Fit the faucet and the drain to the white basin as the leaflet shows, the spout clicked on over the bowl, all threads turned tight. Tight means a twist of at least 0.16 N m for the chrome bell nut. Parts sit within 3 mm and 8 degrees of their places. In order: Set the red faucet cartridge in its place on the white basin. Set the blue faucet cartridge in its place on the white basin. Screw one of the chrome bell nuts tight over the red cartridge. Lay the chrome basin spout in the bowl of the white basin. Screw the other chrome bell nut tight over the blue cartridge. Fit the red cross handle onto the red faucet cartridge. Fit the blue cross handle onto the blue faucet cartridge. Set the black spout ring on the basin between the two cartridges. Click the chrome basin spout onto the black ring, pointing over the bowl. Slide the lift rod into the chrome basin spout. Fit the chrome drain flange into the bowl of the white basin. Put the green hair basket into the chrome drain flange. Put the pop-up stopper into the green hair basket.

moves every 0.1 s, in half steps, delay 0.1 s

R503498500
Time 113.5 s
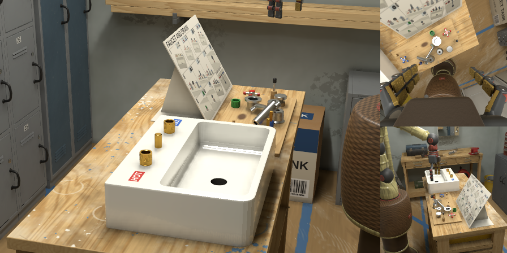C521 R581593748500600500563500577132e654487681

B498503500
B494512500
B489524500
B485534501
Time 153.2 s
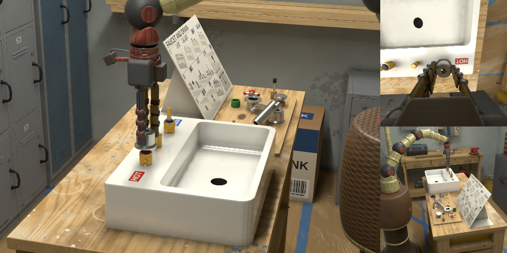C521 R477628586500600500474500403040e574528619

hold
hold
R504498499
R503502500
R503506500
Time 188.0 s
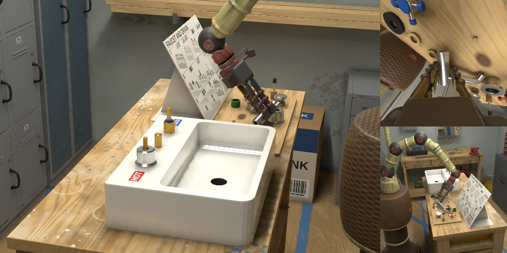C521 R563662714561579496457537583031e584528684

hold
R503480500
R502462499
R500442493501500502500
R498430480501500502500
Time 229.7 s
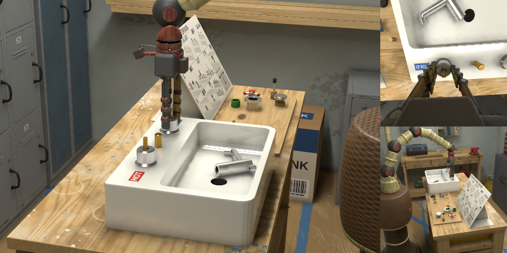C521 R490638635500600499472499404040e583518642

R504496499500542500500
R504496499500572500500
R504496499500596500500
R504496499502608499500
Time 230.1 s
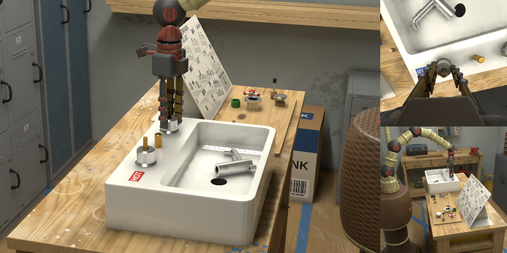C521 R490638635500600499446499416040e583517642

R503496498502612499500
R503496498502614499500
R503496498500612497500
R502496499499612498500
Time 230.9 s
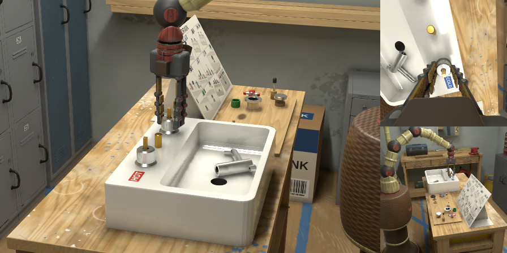C521 R490638635500600500417500556040e583518641

R500496500499614498500
R500496500500612500500
R500496500500612500500
R500496500500612500500
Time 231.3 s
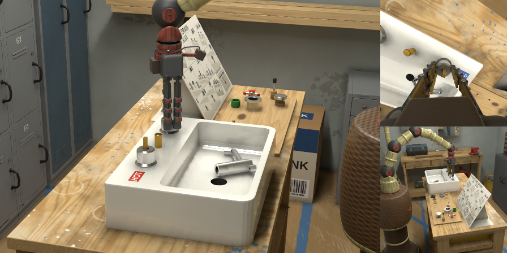C521 R490638635502600500484500599040e582518641

R500496500501610502500
R500496500501590502500
R501496502501568502500
R501496502501558502500
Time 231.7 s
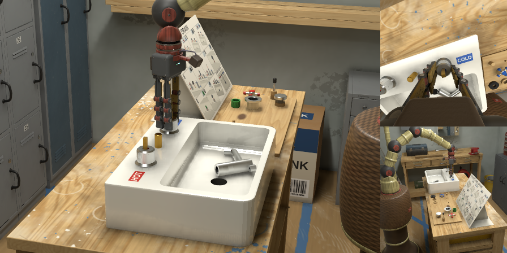C521 R490638635502600499556500583040e582518642

R501496502502556499500
R501496502502556499500
R501496502503554500500
R501496502503536500500
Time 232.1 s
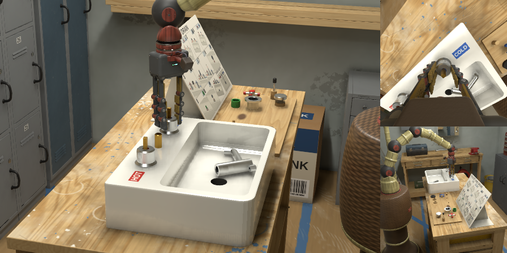C521 R490638635501600498584500555040e582518642

hold
hold
R502496499500504500518
hold
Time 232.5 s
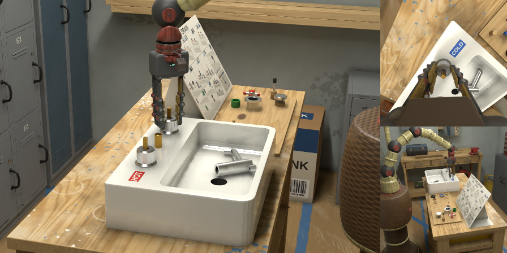C521 R490638635501600499591499542040e582518642

hold
hold
hold
hold
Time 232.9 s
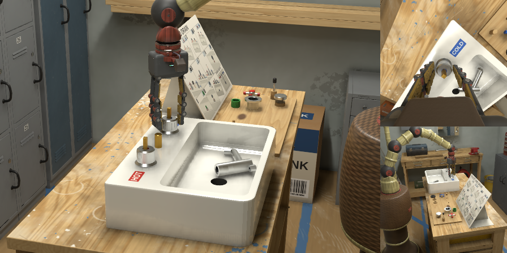C521 R490638635501600499591499541057e582518642

R506492501
R504480499
R503460500
R506432508
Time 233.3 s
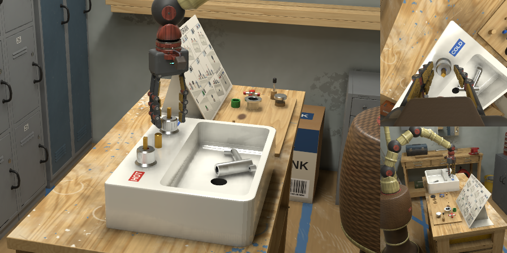C521 R490636635501600499592499540058e583517642

R513412518500502500500
R527412542500506500500
R537426567500510500518
R547448587500514500500
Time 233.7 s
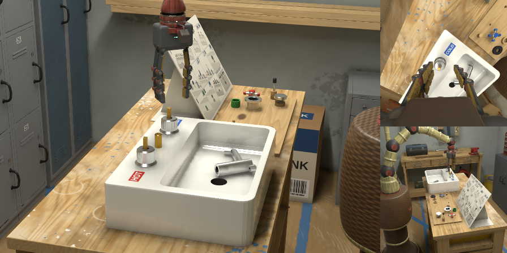C521 R493620641501600499593499538058e590511644

R551466596500514500500
R553484600500514500500
R553492600502516499500
R553500600502516499500
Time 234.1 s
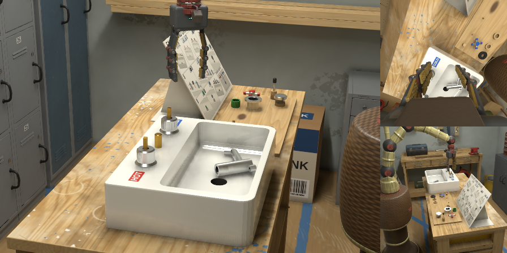C521 R503614661500600498596500528072e600504651

R553506600502516499500
R555510599502516499500
R555514599502514499500
R553516600502514499500
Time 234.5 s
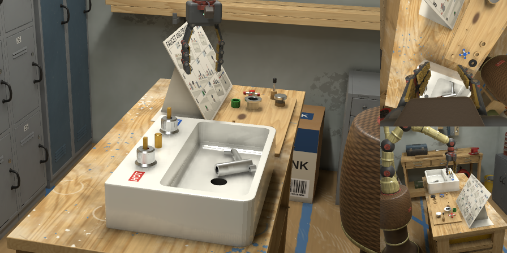C521 R514616682500600499599500516076e606502658

R553520600502516499500
R553522597502516499500
R553524597502516499500
R552524598503514500500
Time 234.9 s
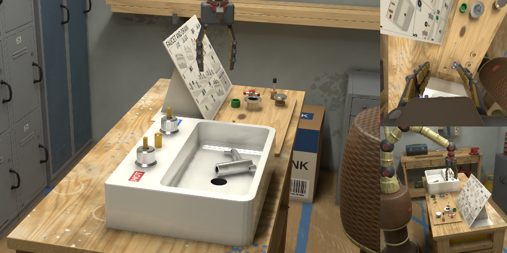C521 R525621703501600498600499505076e610502666

R551526596503514500500
R552528595502516499500
R552532595502516499500
R551534596503516500500
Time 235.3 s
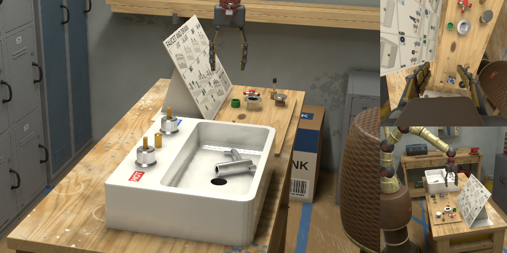C521 R535627724501600498600499493076e611504674

R550536595503514500500
R550536592503514500500
R550538592502516499500
R550540592502516499500
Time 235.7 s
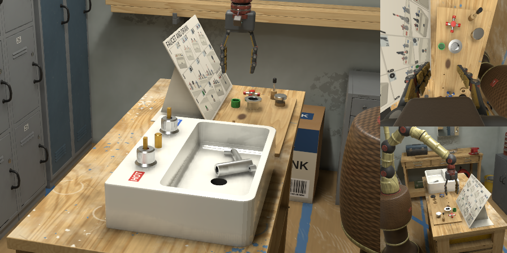C521 R545635744500600499598500483076e611508684

R548544593503514500500
R546548590503514500500
R543550582503512500500
R537548567502508499500
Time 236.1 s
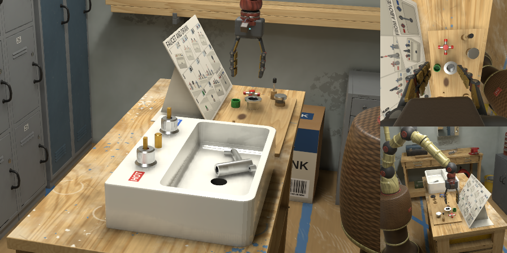C521 R555645763500600499596499472076e611514697

R527544552503506500500
R516534533
R509524513
R502510503
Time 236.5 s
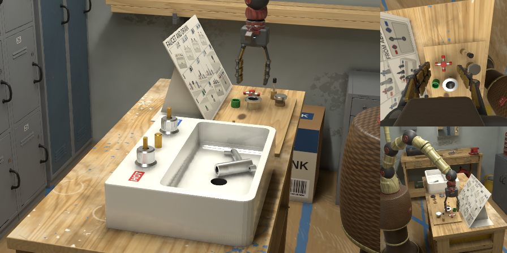C521 R560655773500600499595500468076e611521706

hold
R500496497500500500500
hold
hold
hold
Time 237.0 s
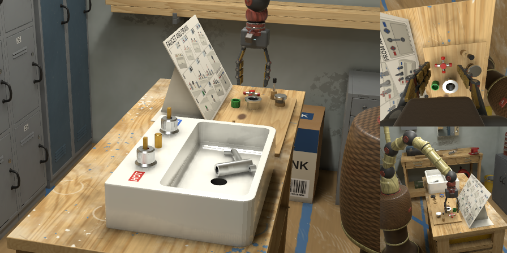C521 R560656773500600499595500468076e611522707

hold
hold
R499496496
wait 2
R502498499
hold
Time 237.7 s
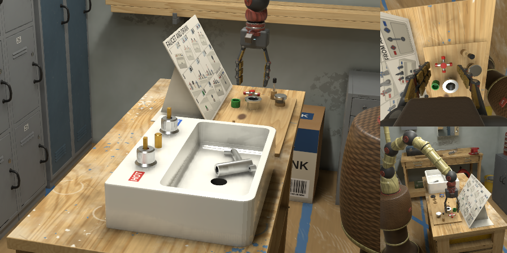C521 R560656773500600499595500468076e610522706

R500504497
R500514497500498500500
R500526497500496500500
R499532498
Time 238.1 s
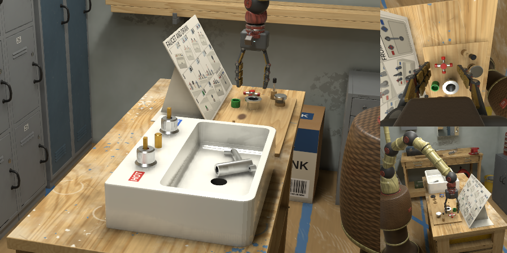C521 R560658773500600499595500469076e610523707

R499532498
R500524497
R503514498
hold
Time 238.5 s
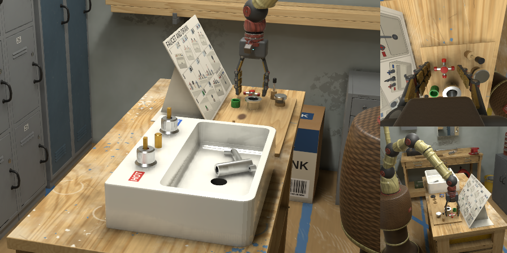C521 R560665773500600499595500470076e608526709

hold
R500496497500500500472
R500496497
hold
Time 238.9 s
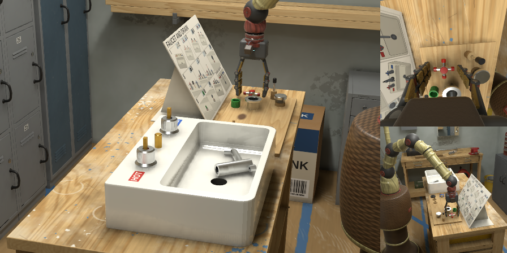C521 R560665773500600499595500470076e608527710

hold
hold
hold
hold
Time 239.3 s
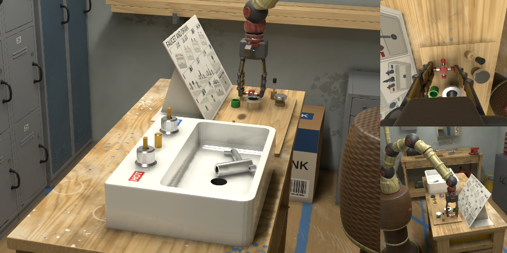C521 R560665773500600499595500470057e608526710

hold
hold
hold
hold
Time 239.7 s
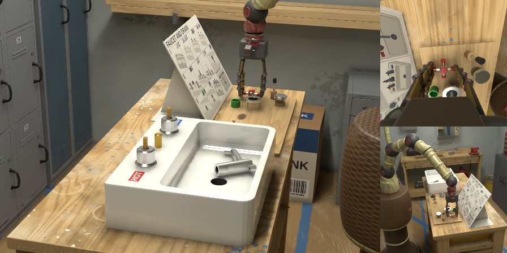C521 R560665773500600499595500470057e608526710

hold
R500480497
R499462491
R488442469500496500500
R479434442500492500500
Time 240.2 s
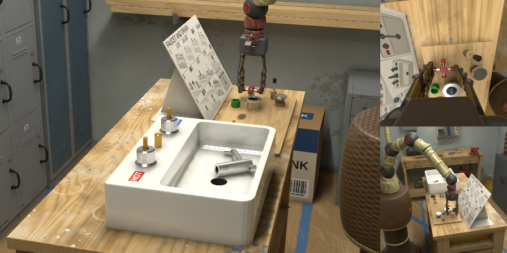C521 R559660772500600499595500470057e609524708

R466434421500486500500
R460444408500480500500
R457454403499476498500
R457458401499472498500
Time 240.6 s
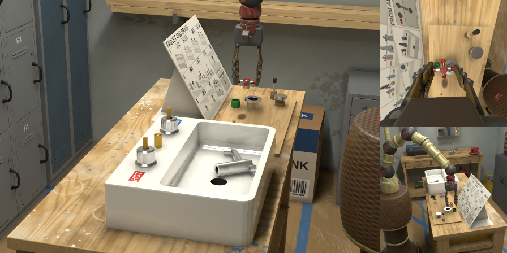C521 R552648755500600500598500482057e610515696

R457462401497472500500
R457462401498472501500
R457464401498472501500
R458466398498472501500
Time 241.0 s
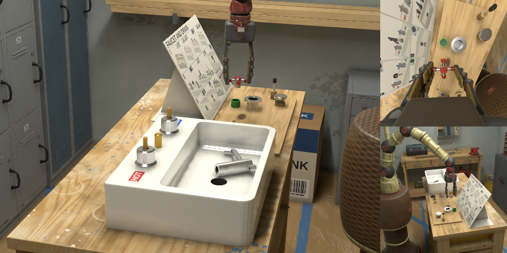C521 R542641734501600501600499502057e609509683

R458470398497472500500
R457470401497472500500
R457470401497472500500
R456470399498474501500
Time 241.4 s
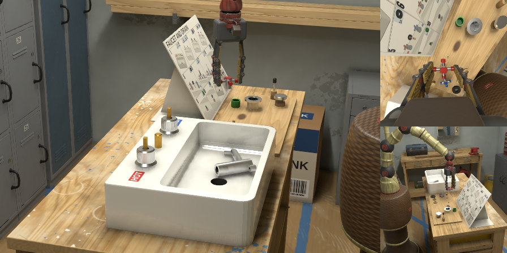C521 R533635713501600500597499522057e609505673

R456472399498474501500
R456472399498472501500
R456474399498472501500
R456474399497472500500
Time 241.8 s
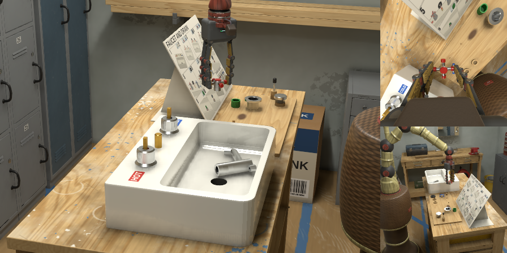C521 R523629691501600501591499541057e608503664

R458476398497472500500
R456476399498472501500
R456476399498472501500
R458478398498472501500
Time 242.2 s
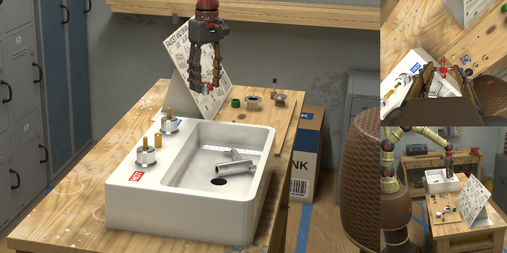C521 R514625670501600501581499559057e605503656

R458480398498472501500
R456478399498474501500
R456478399497474500500
R456480399498472501500
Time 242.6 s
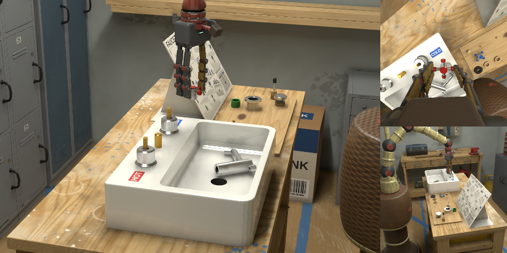C521 R504621648501600501568499574057e599505648

R458482398498472501500
R458482398498472501500
R458484398498472501500
R458486398498474501500
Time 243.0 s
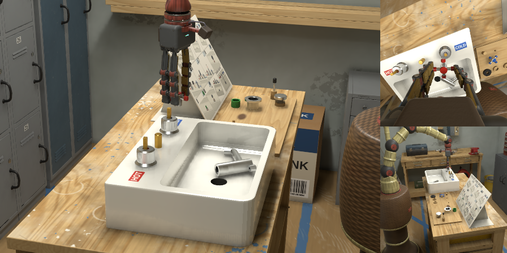C521 R494618626501600501551498586057e592509639

R458488398498474501500
R456488399498474501500
R457492401498476501500
R459496404498478501500
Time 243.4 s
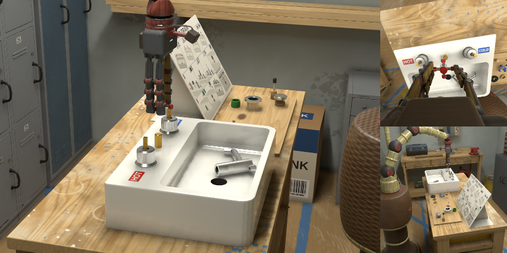C521 R484616604502600501533498594057e584516630

R466502417498484501500
R474508432498490501500
R485510457
R494512477
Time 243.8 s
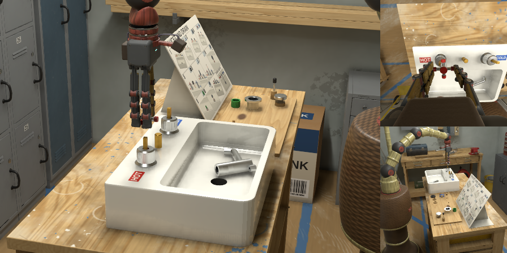C521 R477618587502600501523499597057e575525621

R500506493
hold
hold
hold
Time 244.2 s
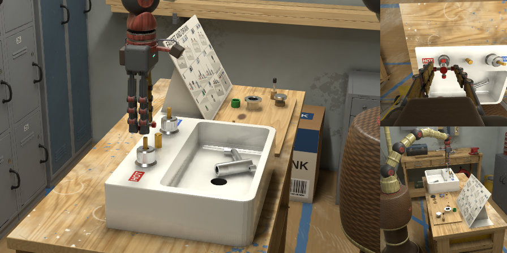C521 R476620585501600500524499597057e574528619

hold
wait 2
R507494503
hold
hold
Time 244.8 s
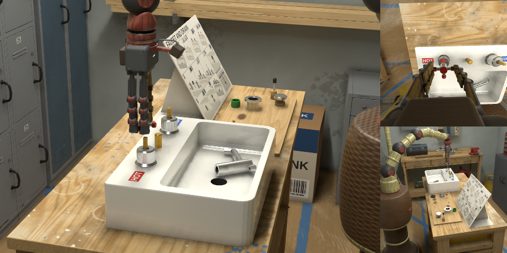C521 R476620586501600500524499597057e574528619

hold
hold
R504498499
R506502501
R507506500501500502500
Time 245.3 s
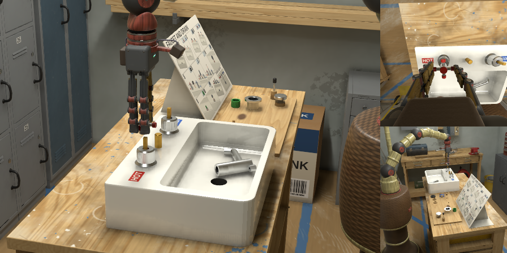C521 R477620586501600500524499597057e574527619

R507506500
R506506498
R504506499
R504508502
